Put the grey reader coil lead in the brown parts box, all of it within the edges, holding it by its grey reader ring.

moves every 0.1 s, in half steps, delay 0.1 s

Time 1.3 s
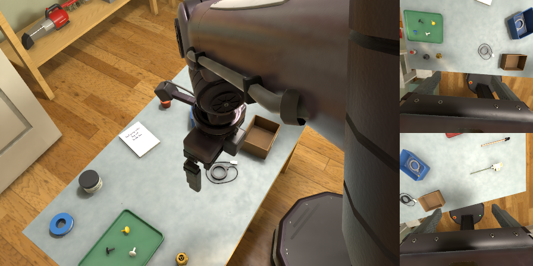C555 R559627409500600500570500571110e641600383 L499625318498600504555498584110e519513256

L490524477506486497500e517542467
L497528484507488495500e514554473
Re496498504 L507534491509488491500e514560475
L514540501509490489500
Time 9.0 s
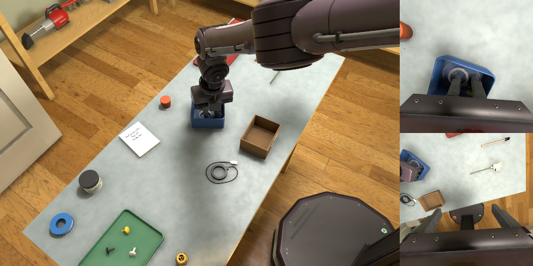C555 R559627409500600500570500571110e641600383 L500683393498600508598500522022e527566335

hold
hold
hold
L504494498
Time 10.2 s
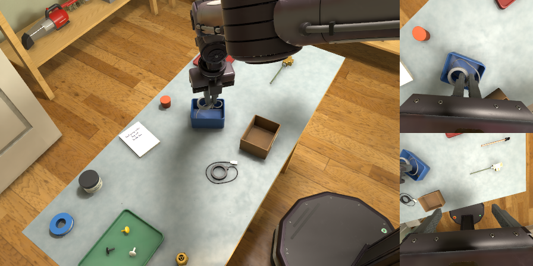C555 R559627409500600500570500571110e641601383 L500667393497600508597501524008e515554326

L502398498498490500500
L502398500498492502500
L504398500498492502500
L504398498498490502500
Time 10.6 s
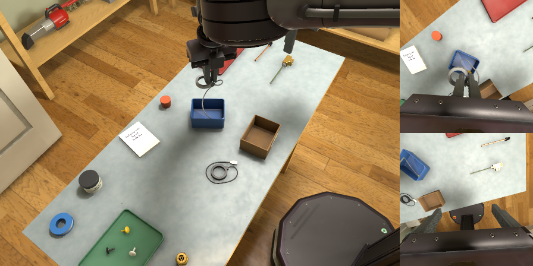C555 R559627409500600500570500571110e641601383 L500642393496600508595501531008e509542320

L504396498500490500500
L513402491500492500500e493446491
Re498492500 L528414480500490502500e493430487
L543436468500490500500e496432478
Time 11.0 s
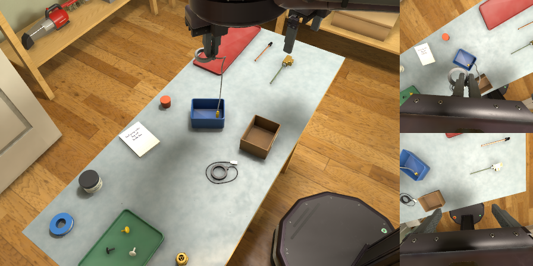C555 R559627409500600500570500571110e641600383 L501619392495600507593502537008e507531316

L556462455500490500500e497450470
L565482448500492498500e499462470
L567496448500492498500e499476472
L563502449498494498500
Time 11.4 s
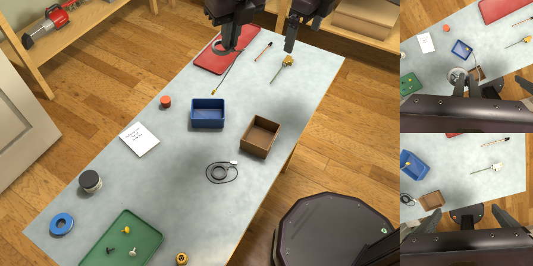C555 R559627409500600500570500571110e641601383 L512610383494600508590502544008e506519308

L554502457500494498500
L545502466
L537500473500496500500
L528498480
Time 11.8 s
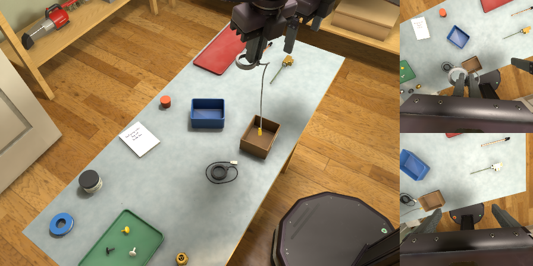C555 R559627409500600500570500571110e641601383 L524611373495600508588501548008e505519302

L521498486
L515498491
hold
hold
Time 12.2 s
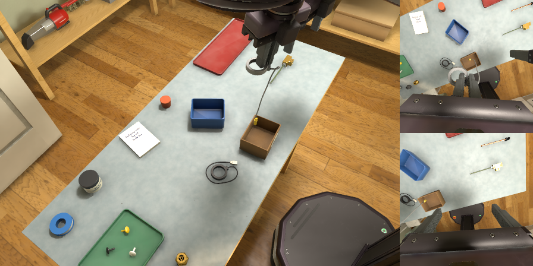C555 R559627409500600500570500571110e641601383 L528611370494600508587501549008e505519300

hold
hold
hold
L504500500
